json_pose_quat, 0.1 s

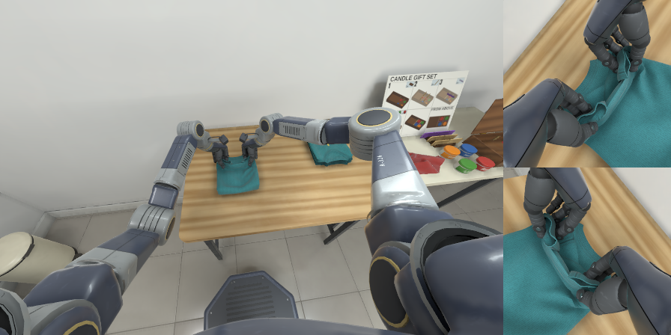R 600 -67 837, -33 6 -94, 84 48 -26, 0, tips 17 40 124, 21 56 126, 5 55 126, -13 48 122, -27 50 109. L 601 48 838, -32 -6 -95, -84 48 26, 1, tips 17 -40 124, 22 -57 126, 4 -55 126, -12 -49 122, -28 -50 109. Base. Head -8 52. Camera 109 -11 1439, 61 -8 -79, -14 -99 0
{"right": {"position": [0.600, -0.067, 0.837], "rotation": [0.159, -0.507, -0.845, 0.060], "gripper": 0.000, "thumb": [0.017, 0.040, 0.124], "index": [0.021, 0.056, 0.126], "middle": [0.005, 0.055, 0.126], "ring": [-0.013, 0.048, 0.122], "little": [-0.027, 0.050, 0.109]}, "left": {"position": [0.601, 0.048, 0.838], "rotation": [0.153, 0.508, -0.846, -0.059], "gripper": 0.001, "thumb": [0.017, -0.040, 0.124], "index": [0.022, -0.057, 0.126], "middle": [0.004, -0.055, 0.126], "ring": [-0.012, -0.049, 0.122], "little": [-0.028, -0.050, 0.109]}, "base": [0.000, 0.000, 0.000], "head": [-0.137, 0.908]}

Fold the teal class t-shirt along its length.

{"right": {"position": [0.602, -0.068, 0.837], "rotation": [0.154, -0.507, -0.846, 0.053], "thumb": [0.017, 0.054, 0.119], "index": [0.020, 0.046, 0.122], "middle": [0.005, 0.051, 0.124], "ring": [-0.013, 0.050, 0.122], "little": [-0.028, 0.052, 0.109]}, "left": {"position": [0.602, 0.049, 0.839], "rotation": [0.153, 0.507, -0.847, -0.054], "gripper": 0.000, "thumb": [0.017, -0.054, 0.118], "index": [0.021, -0.046, 0.122], "middle": [0.004, -0.052, 0.123], "ring": [-0.012, -0.051, 0.122], "little": [-0.028, -0.052, 0.110]}}
